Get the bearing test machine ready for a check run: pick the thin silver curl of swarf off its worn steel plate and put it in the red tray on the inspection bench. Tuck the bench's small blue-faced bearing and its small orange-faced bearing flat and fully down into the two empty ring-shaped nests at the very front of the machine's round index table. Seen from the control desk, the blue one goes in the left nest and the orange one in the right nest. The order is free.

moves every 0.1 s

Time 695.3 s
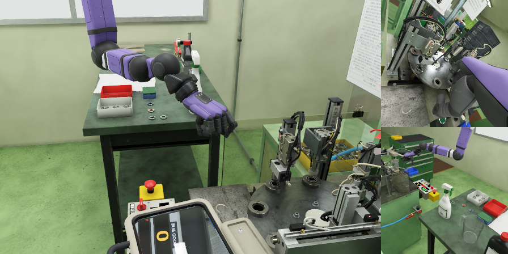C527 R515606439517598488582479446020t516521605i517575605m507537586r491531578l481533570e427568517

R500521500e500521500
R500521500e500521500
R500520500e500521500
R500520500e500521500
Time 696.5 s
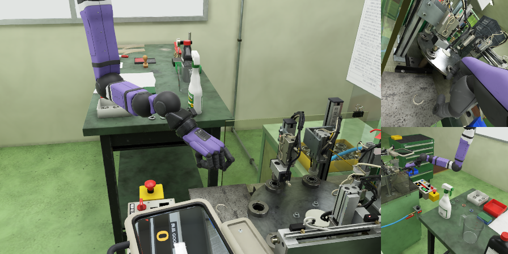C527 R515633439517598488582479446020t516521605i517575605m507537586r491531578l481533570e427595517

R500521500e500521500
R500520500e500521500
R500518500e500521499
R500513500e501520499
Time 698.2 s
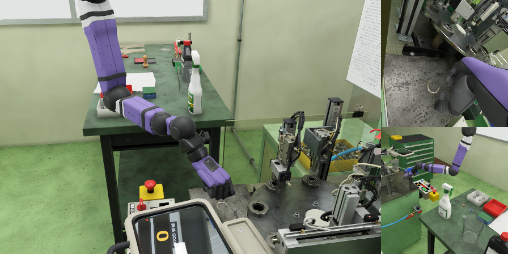C527 R517657439503600498576497435007t517528604i518565605m507536587r492532578l482532570e433606514

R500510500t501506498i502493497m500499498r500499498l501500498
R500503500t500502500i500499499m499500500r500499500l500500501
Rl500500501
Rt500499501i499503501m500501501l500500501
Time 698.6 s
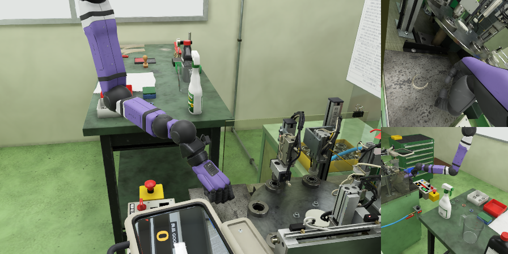C527 R517660439503600498575497434002t517532604i518563604m506536586r492531578l482532570e433606514

R500500501
R501500505500497500500
R502500509500494500500
R503499514500491500500
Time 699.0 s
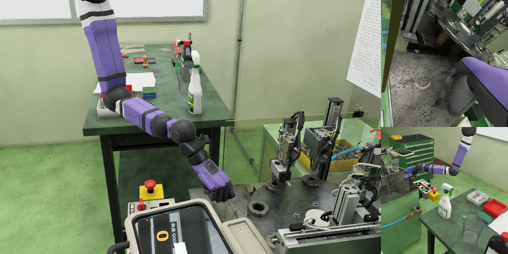C527 R518660441503600498578497438004t517531604i518564604m506537587r492531579l482532571e433606514

R504499518500490500500
R505500519500489500500
R505499517500489500500
R504499513500491499500
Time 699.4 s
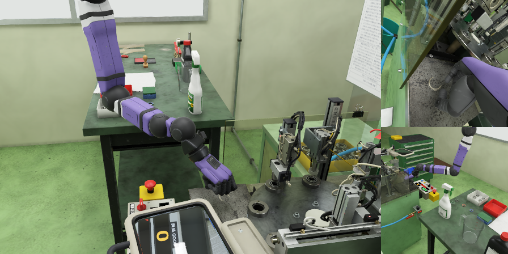C527 R520659449503600498587497451004t517531604i518564604m506537587r492531579l482532570e431607515

R502500510500494499500
R501500505500497500500
hold
R500500500
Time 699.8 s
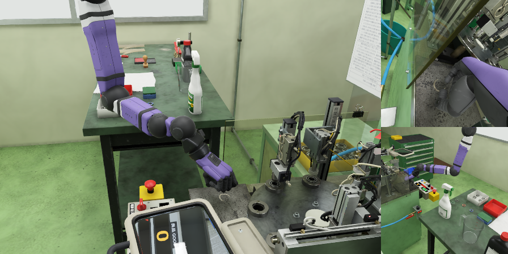C527 R520659451503600498590496456004t517531604i518564604m506537587r492531579l482532570e431607516

hold
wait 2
R501504500
R501508500
R501510500
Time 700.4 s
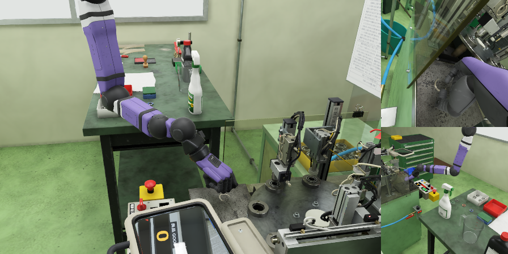C527 R520661452503600499590496456004t517531604i518564604m506537587r492531579l482532570e431607516

R501509500500501500500
hold
hold
hold
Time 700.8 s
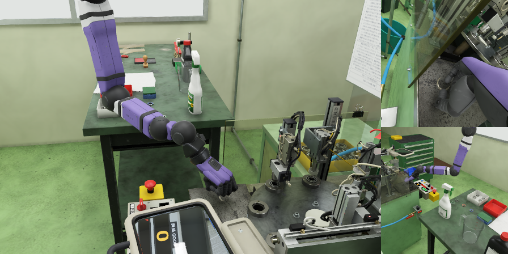C527 R521663452503600499589496455004t517531604i518564604m506537587r492531579l482532570e431607516

R500501500
R500502500
R500503500
R500503500
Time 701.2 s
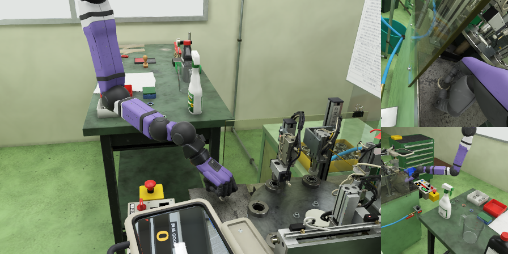C527 R521664452503600498589496455004t517531604i518564604m506537587r492531579l482532570e431607516

R500503500
R500503500
R500503500
R500504500
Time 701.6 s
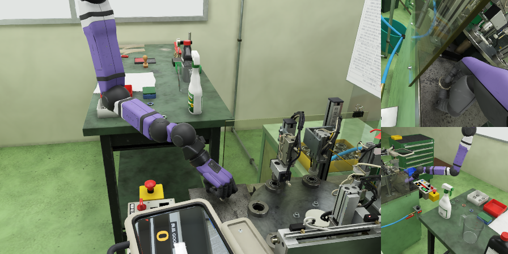C527 R521665452503600499589496455004t517531604i518564604m506537587r492531579l482532570e431607516

R500504500
R500503500
R500503500
R500504500
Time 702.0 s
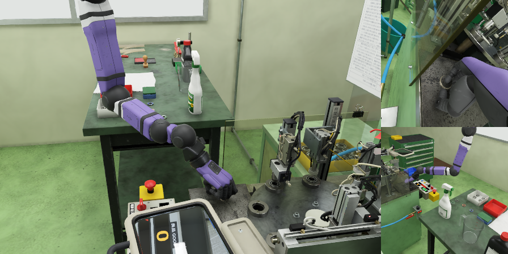C527 R521666452503600498589496455003t517532603i518564604m506537587r492531579l482532570e432607516

R500500500
Rt500499501i500501501
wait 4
Rt500505500i500495499
R500501500
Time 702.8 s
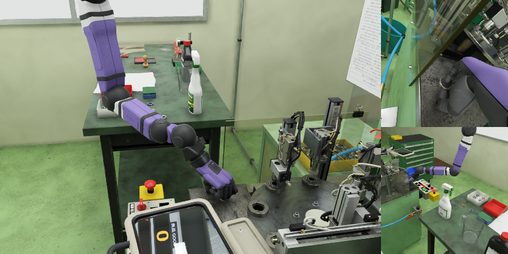C527 R521666452503600498589496455003t517532604i518563605m506537587r492531579l482532570e432607516

R500502500
Ri501496499
Ri501496499
Rt500501500i500496499
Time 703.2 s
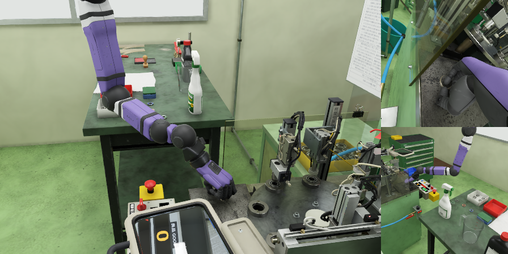C527 R521666452503600498589496455000t517536603i519557603m506537587r492531579l482532570e432607516

Rt500503501i500496499
Rt500504501i500496500
R500501500i500497500
Ri500499500
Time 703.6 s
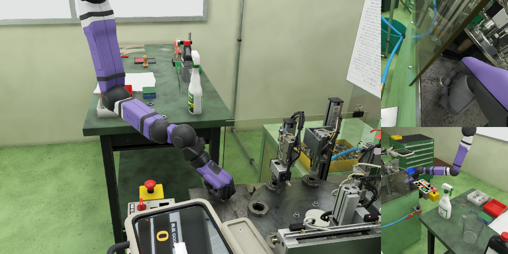C527 R521666452503600498589496455000t517539604i519554603m506537587r492531579l482532570e432607516

Rt501500499i501498498m500499499r500500498
Rt501502498i501496497m500498496r500499496l501499497
R500502500l502499496
Rt500503499m500498496r500499496
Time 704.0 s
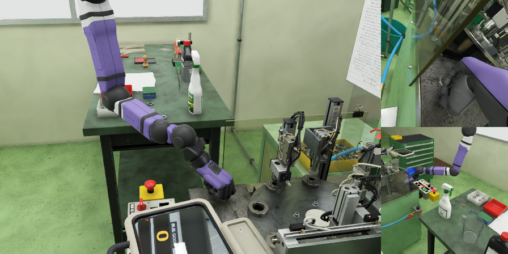C527 R521667451503600498589496455000t517539603i520553603m506535584r492530576l482531568e432607516

Rm500498496r500499496l502500496
Rm500498496r500499496l501499496
Rm500499496r500499496l501499496
R499500501m500499496r500499496l501500497
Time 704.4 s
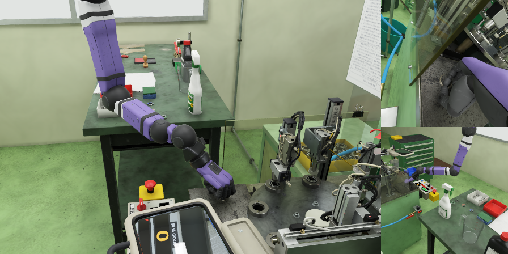C527 R521667451503600498589496455000t517539603i520553603m507533579r492529572l483530563e432607516

R499496501m500499496r500499496l501500498
R499491501
R499486500i500498499m500500497r500500497l500501499
R498483501499499499500m500501499l500501500
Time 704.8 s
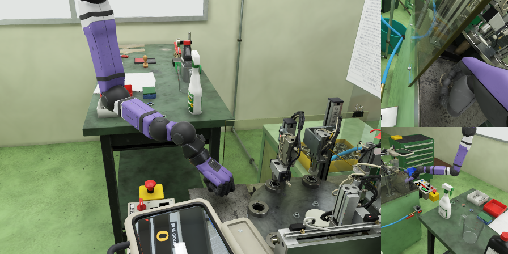C527 R520663452503600498589496455000t517539604i520552602m507532576r492528569l484530560e431607516

R495481504498499497500m500501500l500501501
R489477508497499494500t501503498m500501502r500501500l500500503
R483470513496499490500m500500502
R478464515494498487500m500500502r499501501
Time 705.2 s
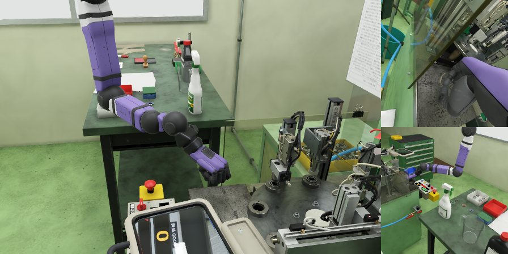C527 R517653455512599494589486457000t517539604i520552602m507533576r492529569l483531562e425608522

R474459515494498486500t501504498
R473457512494498486500r500500499
R474458509495499488500t501505497m500500499r500500497l501500500
R478464507496499490500i501497499m500500498r500500496l501500499
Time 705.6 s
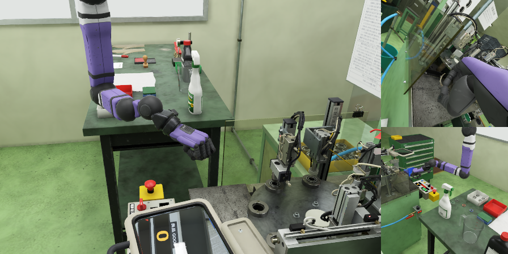C527 R506635460531594485585466461000t517539604i520552602m507533577r492530570l483531562e416608535

R484473504497499492500m500500497l501500498
R490483502498499495500m500500497r500500496
R495493501t501505497l501500499
hold
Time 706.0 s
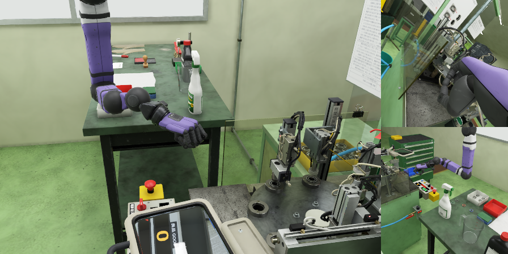C527 R502626461538591483583458463000t518539604i521552603m507533574r492530567l483531559e415608538

hold
hold
hold
B500499502
B500496507
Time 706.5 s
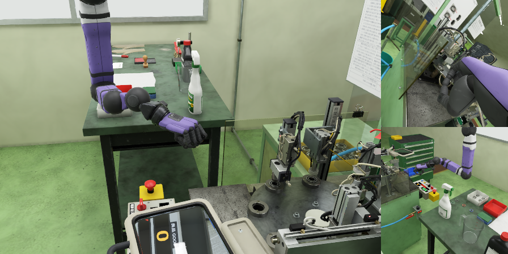C527 R502627461539591483583458463000t518539604i521552603m507533573r492530566l483531559e415608538

B500491516
B500486526
B500481535
B499476543
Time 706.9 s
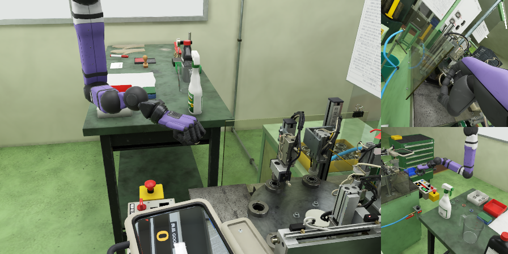C527 R501627467540591486586458470000t518539604i521552603m507533573r492530566l483531559e409608537

B498471551
B497466558
B495462565
B493459571
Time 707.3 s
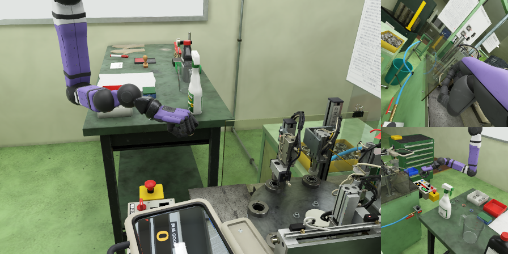C527 R496627480541591492589458484000t518539604i521552603m507533573r492530566l483531559e394608534

B490456575
B486454578
R499500501 B483452581
B480452583
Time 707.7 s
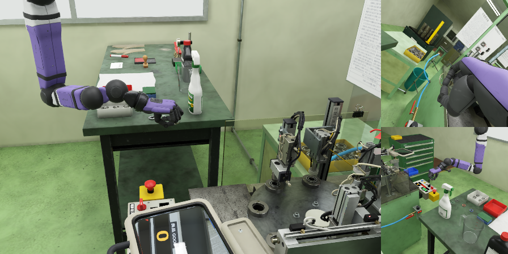C527 R482626503542591503590458507000t518539604i521552603m507533573r492530566l483531559e372608530

B477454583
Rt501506496m500500499r499500498 B474456583
B472458581
B471461579
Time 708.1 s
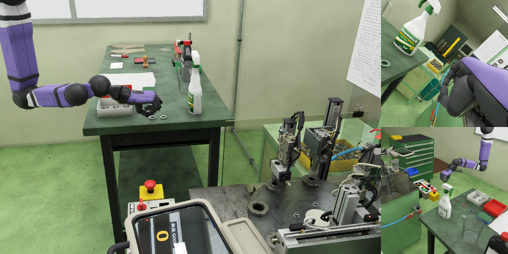C527 R462627526540591513586458529000t518539604i521552603m507533573r492529566l483531559e349608525

B471466575
B471470571
B473474565
B474478558
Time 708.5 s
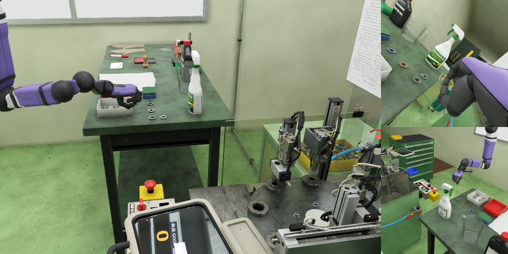C527 R441627545536591521578458546000t518539604i521552603m507533573r492529566l483531559e330608520

B477483551
B480487543
B484490535
B488492526
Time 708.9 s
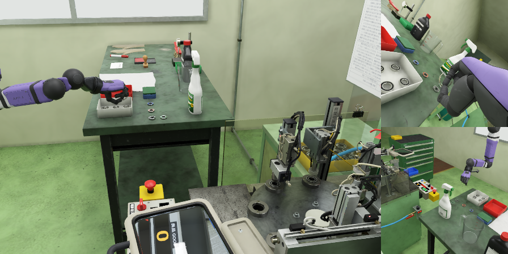C527 R429627556534591525573458555000t518539604i521552603m507533573r492529566l483531559e319608517

B492495517
B496498508
hold
hold
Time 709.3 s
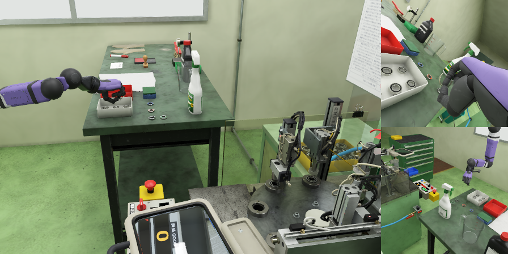C527 R425627558533591526571458557000t518539604i521552603m507533573r492529566l483531559e317608516

hold
hold
R497500510500498500500
R493500522500496501500
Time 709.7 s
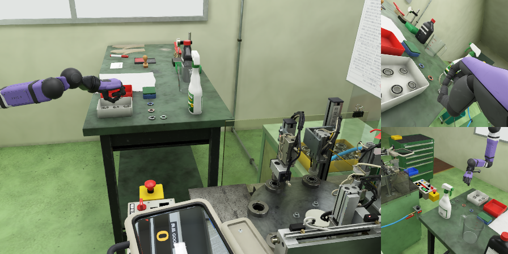C527 R424627561532591527570458558000t518539604i521552603m507533573r492529566l483531559e317608516

R490501535499495501500
R488501543499494501500
R485501549499492501500
R485500551499492501500
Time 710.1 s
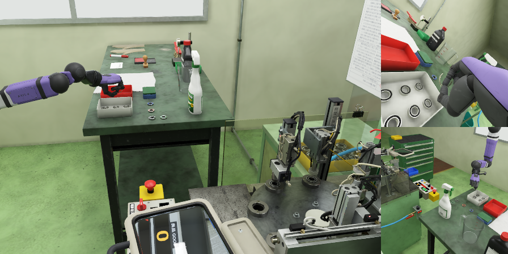C527 R419627580528592528564461566000t518539604i521552603m507533573r492529566l483531559e318608514

R485501551499492501500
R484501551499492501500
R485501551499491501500
R485502551499491502500
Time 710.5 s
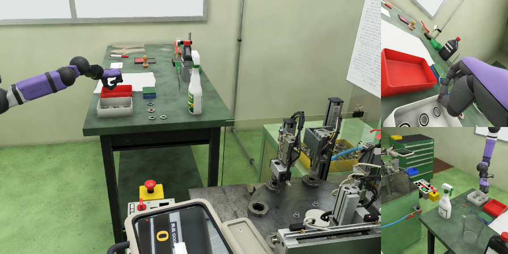C527 R412628602522593529556463574000t518539604i521552603m507533573r492529566l483531559e325609514

R487504549498492502500
R487506546497493501500
R490507539498494501500
R492508530498496502500
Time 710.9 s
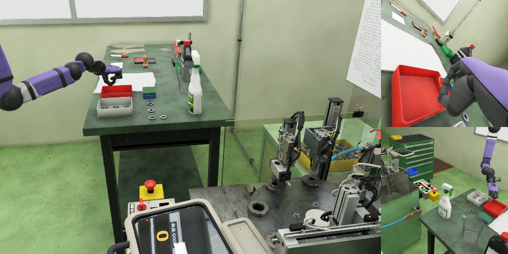C527 R407631620517595528550467580000t518539604i521552603m507533573r492529566l483531559e333608521

R495510525497497502500
R496513523496497502500
R499517518495497503500
R501521513494498504500
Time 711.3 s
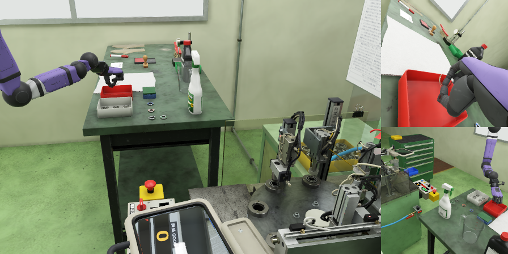C527 R406637628512597522547475584000t518539604i521552603m507533573r492529566l483531559e338607528

R503524509493500504500
R503525507493500504500
R503523506494500503500
R503519505495500503500
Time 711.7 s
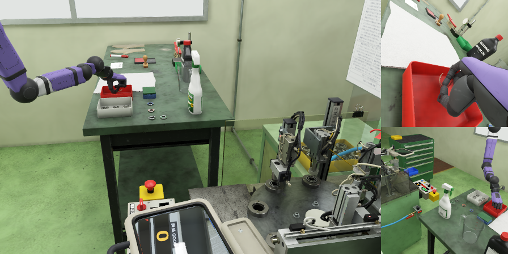C527 R407647631507599512549486586000t518539604i521552603m507533573r492529566l483531559e342605533

R501511503
hold
hold
R500500500
hold
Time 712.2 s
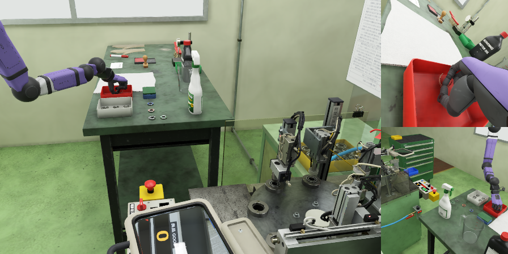C527 R407649631506599511549488587000t518539604i521552603m507533573r492529566l483531559e343605535

R500502500
R500503500
R500503500
R500503500
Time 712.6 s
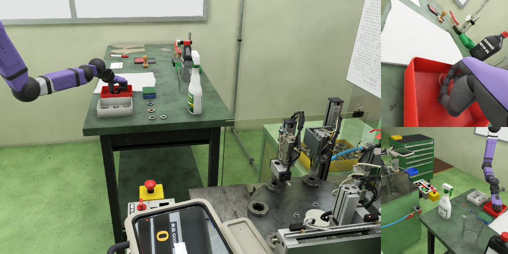C527 R407650631506599511549487587000t518539604i521552603m507533573r492529566l483531559e343605535

R500504500
R500504500
R500504500
R500503500
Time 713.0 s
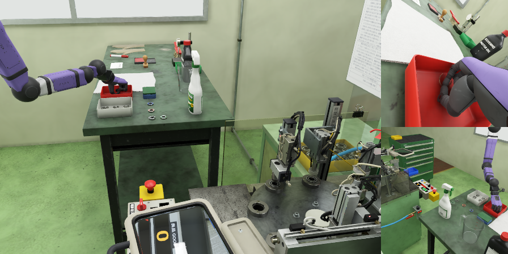C527 R407652631506599511549487586000t518540604i521553603m507533573r492529566l483531559e343605535

R500503500
R500500500
hold
hold
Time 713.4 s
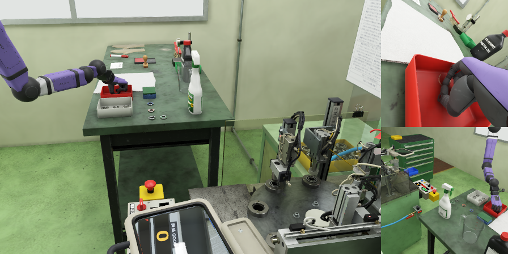C527 R407652631506599511549488587000t518540603i521553603m507533573r492529566l483531559e343605535

hold
hold
hold
Rt501503499i500498499r500500499
R500499500t500501500i500499500r500500499l501500500
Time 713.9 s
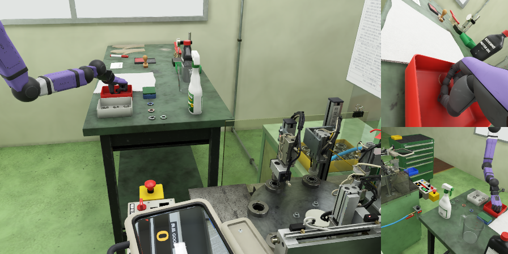C527 R407652631506599511549487587000t518540603i521553603m507533573r492529566l483531559e343605535

Rt500498500i500501500r499500500l499500500
Rt500497500i500503501r499500500l499500500
Rt500494499i499510502m500500504r500500503l500500502
Rt500492501i498511501m500502508l501501503
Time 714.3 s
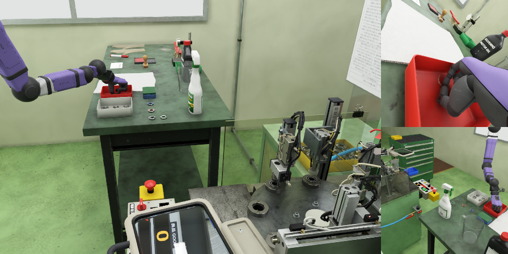C527 R407652631506599511549487587000t518537603i520557605m507533573r491529567l482530559e343605535

Rt500494502m500502511r500500503l501500506
Rt499495502m500502508r500501503l501500506
Ri499502500m499502506r500501503l500500506
Rm499501504r500501503
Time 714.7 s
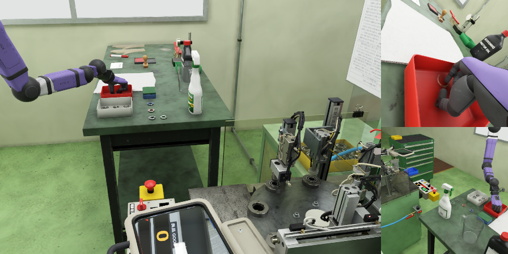C527 R407651631506599511549487586003t517532604i518564605m506536585r492530573l482530566e343605535

Rt500497500i499501500r499501503
Ri499501500r499501503l501501502
Rr500501503l501501502
R499500499l501501502
R499497499t501500500i500499500l500501503
R500493500t501504499i501496498m500499497r500499498l500501500
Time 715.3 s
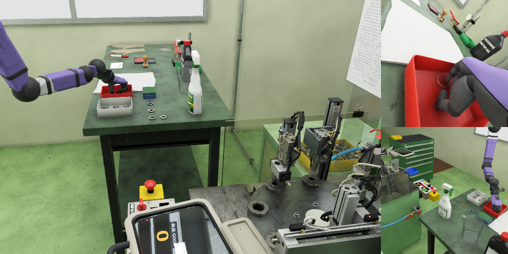C527 R407651631506599511549488587006t517530604i518565605m506536587r492532577l482531569e343605535

R501487500t501506498i501494498m501498496r500499496l501499496
R501479500t500500501i500500501m500501501r500500501l500501501
R500473500i499502501
R500468501m500501503r500500502l500501502
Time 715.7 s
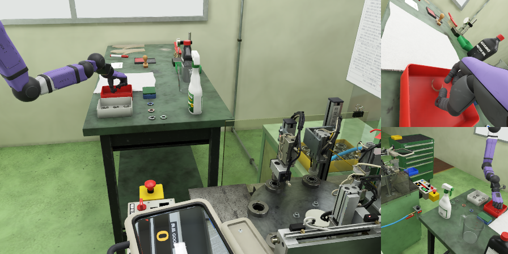C527 R407644631506599511549487587000t518533603i518562604m506535585r492531576l482532568e344605535

R500468500499500500500m500501501r500500501l500501502
R500472500
R500480500
R500490500
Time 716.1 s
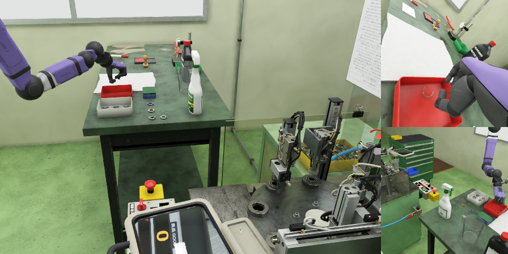C527 R407631631506599510549488586004t518531604i518564605m506536587r492532578l482533570e346604537

hold
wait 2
Ri500501502
Rt500494506i499509509m499504509
Rt501481514i501522515m498517524
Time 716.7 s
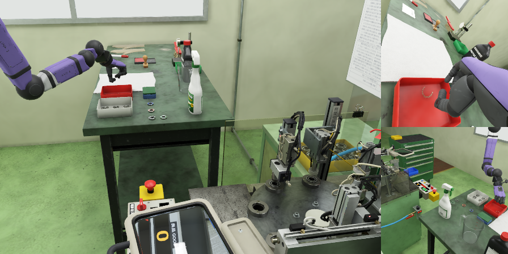C527 R407630631506599510549488587007t518530606i518566608m506537588r492532578l482533570e346604537

Rt499469517i504533513m498545534
Rt499468512i504527506m499556528
Rt498476504i505518499m502550513
Rt498487500m502530502
